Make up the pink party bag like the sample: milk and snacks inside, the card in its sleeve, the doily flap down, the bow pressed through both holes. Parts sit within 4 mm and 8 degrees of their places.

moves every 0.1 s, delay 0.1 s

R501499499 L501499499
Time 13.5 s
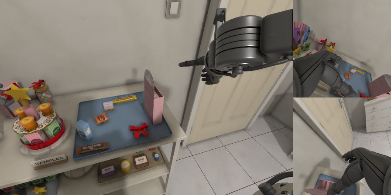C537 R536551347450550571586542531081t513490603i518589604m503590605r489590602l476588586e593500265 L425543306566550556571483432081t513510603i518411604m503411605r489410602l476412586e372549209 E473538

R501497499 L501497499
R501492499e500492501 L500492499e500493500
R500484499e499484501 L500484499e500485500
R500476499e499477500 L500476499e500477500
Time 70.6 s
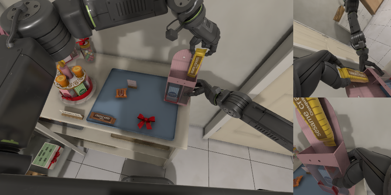C555 R543625342419554522530506595042t512511605i517566605m504566606r489566602l477561592e615590249 L542578341510596528404501528018t512482604i512441605m505463559r492465552l482467547e447544315 E503556

L502532498
L500532498
R498499496496500501500 L500525501
R497498494491500503500 L500516504499500500500
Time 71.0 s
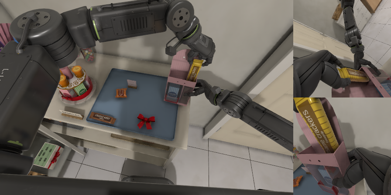C555 R543625342419554522530506595042t512511605i517566605m504566606r489566602l477561592e615589249 L543589341509596528404501528018t512482604i512441605m505463559r492465552l482467547e447549315 E503556

R496498491487500504500 L501510507498500500500
R496496490485500505500 L502509507498500500500
R496496489484500505500 L502509507498500500500
R496495489483500506500 L501510506498500501500
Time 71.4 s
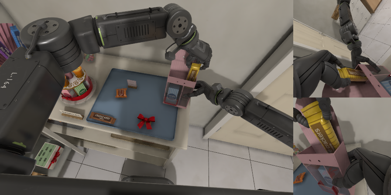C555 R542625339416553514529522593042t512511605i517566605m504566606r489566602l477561592e617585252 L544594344509596525404502528018t512482604i512441605m505463559r492465552l482467547e449552315 E503556

R496495489482500506500 L501511506498500501500
R496495489482499506500e503487509 L501512504497500501500
R496494489482499506500 L501512503
R496493489481500506500 L500512502498500501500
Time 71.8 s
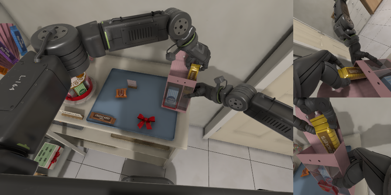C555 R541623335413549503527543586042t512511605i517566605m504566606r489566602l477561592e618581254 L545598346508597522404502528018t512482604i512441605m505463559r492465552l482467547e452555315 E503556

R496492490481500506500 L499513500498500501500
R496492490482500506500 L499512499497500501500
R496492491483499505500 L498511498
R497491491484499505500 L498510497498500500500
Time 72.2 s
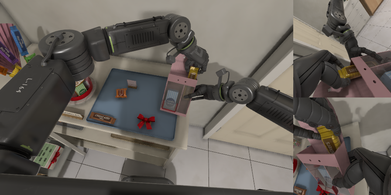C555 R540621332409542493523563574042t512511605i517566605m504566606r489566602l477561592e618579256 L545603346507598519404501528018t512482604i512441605m505463559r492465552l482467547e454558314 E503556

R497492492485500505500 L498508497498500500500
R497492494487500504500 L498504498498500501500
R498494496491500503500 Lt500499500i500501500
Lt500501500i500499500
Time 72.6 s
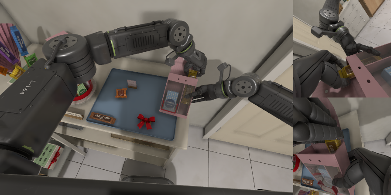C555 R539618329407535486519576562042t512511605i517566605m504566606r489566602l477561592e617579258 L545606346506598517404501528018t512482604i512441605m505463559r492465552l482467547e454559314 E503556

Lt500502500i500498500
Lt500502500i500498500
Lt500503500i500497500
Lt500504500i500495500m500500501r500500501l500500501
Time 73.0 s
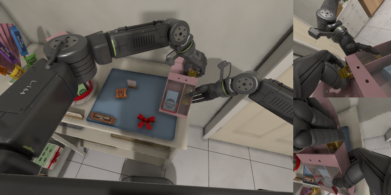C555 R539618329407534485518578560042t512511605i517566605m504566606r489566602l477561592e617579258 L544606346506598516404501528021t512484605i512438605m505463559r492465552l482467547e454559314 E503556

Lm500500502r500500502
Lm500500503l500500501
Lr500500502l500500501
Ll500500501
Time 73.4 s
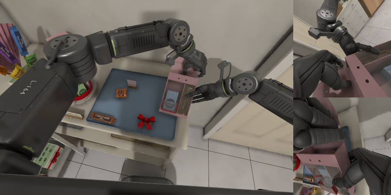C555 R539618329407534485518578560042t512511605i517566605m504566606r489566602l477561592e617579258 L545606346506598517404501528027t512488605i512434605m505463562r492465555l482467549e454559314 E503556

Lm500500501l500500501
Lr500501501
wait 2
L498482499500499499500e501489502
L496465499499498499500t500503500i500497500e497481502
L485460498498494499500e484477503
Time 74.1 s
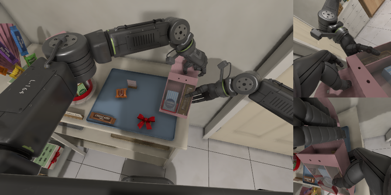C555 R539618329407534485518578560042t512511605i517566605m504566606r489566602l477561592e617579258 L544601346506598516404502527028t512488605i512433605m505463562r492466556l482467550e453556314 E503556

L473469495497490499500e468480502
Rt503531492m500489497r500496500l502500499 L460483492496485498500e453488501
R498499499 L450492491495481498500e442491496
L445498490495479497500e441493493
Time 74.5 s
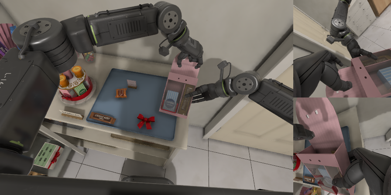C555 R539618329407534485518578560042t513511605i517566605m503566605r489566603l477561591e617579258 L533593344506599513401504512031t512490605i512431605m505463562r492466556l482467550e439550315 E503556

L444502489494478497500e440492488
L444505488494478497500e441496484
L443508488494477498500e445498481
L443510489494477498500e448500478
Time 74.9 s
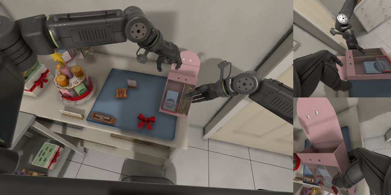C555 R539618329407534485518578560042t513511605i517566605m503566605r489566603l478561591e617579258 L514594341507599509402508485031t512490605i512431605m505463562r492466556l482467550e418548310 E503556

L443513489494478498500e448503474
L443516490494478497500e452507472
L444519489494478497500e454509469
Rt501531492i500482496r500496499l501500500 L444524489494477497500e457510467
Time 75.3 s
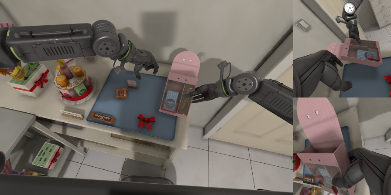C555 R539618329407534485518578560042t513511605i517566605m503566605r489566603l478561591e617579258 L495600338509600504410509458031t512490605i512431605m505463562r492466556l482467550e400550300 E503556

L444527489494478498500
L444530489494478498500
L444533489494478498500
L445536489494478498500
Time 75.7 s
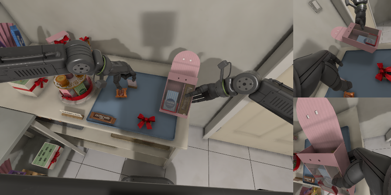C555 R539618329407534485519578560042t513511605i518566605m503566605r489566602l477561591e618579258 L475609334511599500425508435031t512490605i512431605m505463562r492466556l482467550e386554287 E503556

L446538489494478498500
L447539490495479498500
L448541490495480498500
L449542490495480498500
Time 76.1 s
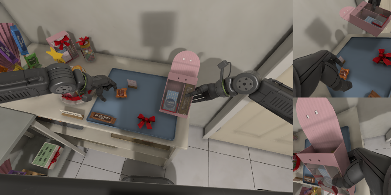C555 R539618329407534485519578560042t513511605i518566605m503566605r489566602l477561591e618579258 L457623331515599496444505417031t512490605i512431605m505463562r492466556l482467550e378559273 E503556

L450544490495480498500
L450544490495480498500
L453542490496481498500
L466529493497487499500
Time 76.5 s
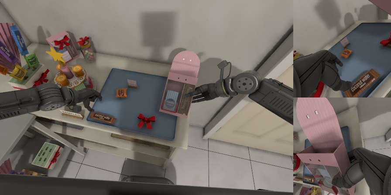C555 R539618329407534485519578560042t513511605i518566605m503566605r489566602l477561591e618579258 L440638328519598494465501406031t512490605i512431605m505463562r492466556l482467550e374561263 E503556

hold
Rt500531492l500500501
L500500499
hold
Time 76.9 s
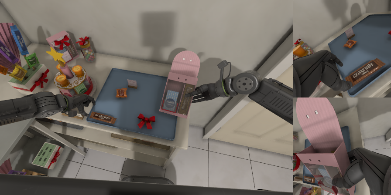C555 R539618329407534485519578560042t512511605i518566605m503566605r489566602l477561592e618579258 L435642327520598494471500404031t512490605i512431605m505463562r492466556l482467550e374562262 E503556

hold
L500499499500499500500
L500506498t501497500i501502500
L500518497t501496500i501503500m500500499r500500499l500500499
L500525497t500498500i500502500m500501500r499500500l500500501
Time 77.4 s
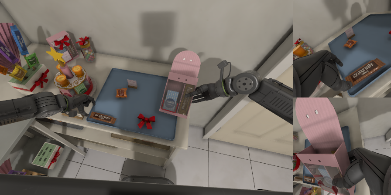C555 R539618329407534485519578560042t512511605i518566605m503566605r489566602l477561592e618579258 L435643327520598494471500404029t512489605i513432605m505463562r492466556l482467550e374563262 E503556

L500523498t500497500i500503500m500500499r500500499l501500500
L500516499t500501500i499500500m500500501r500500501l501500501e504505508
L500511500t500501500
L501508501t500501500i500499500
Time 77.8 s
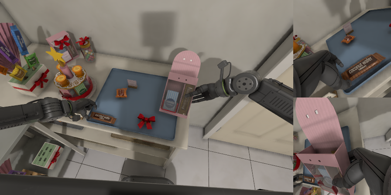C555 R539618329407534485519578560042t512511605i518566605m503566605r489566602l477561592e618579258 L435651327520598494471500404026t513487605i513434605m505463562r492466556l482467550e375565265 E503556

L501507501
L501504500
hold
hold
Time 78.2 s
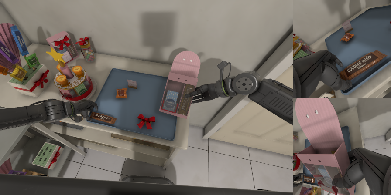C555 R539618329407534485519578560042t512511605i518566605m503566605r489566602l477561592e618579258 L436654327520598494471500404027t513488605i513433605m505463563r492466556l483467550e376567266 E503556

hold
Lt500495500i500505500
L500500499
Lt500495500i500505500
Lt500496500i500505500
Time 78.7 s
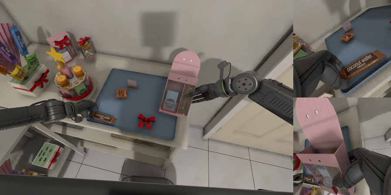C555 R539618329407534485519578560042t512511605i518566605m503566605r489566602l477561592e618579258 L435654327520598494471500404021t513484605i513438605m505463563r492466556l483467550e376567266 E503556

Rl502500499 Lt500496500i500505500
Lt500500499i500501500
Lt500497499i500503499m500500499r500500498l500500499
Lm500500498l500500498
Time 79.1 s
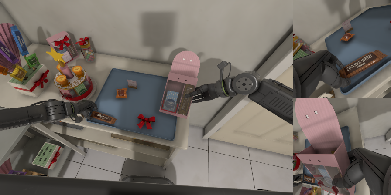C555 R539618329407534485519578560042t512511605i518566605m503566605r489566602l477561591e618579258 L435654327520598494471500404019t513483604i513440606m505463563r492466556l483467550e376567266 E503556

Lt500496500m500500497r500500498
Lr500499498
Ll500500499
Lm500500499
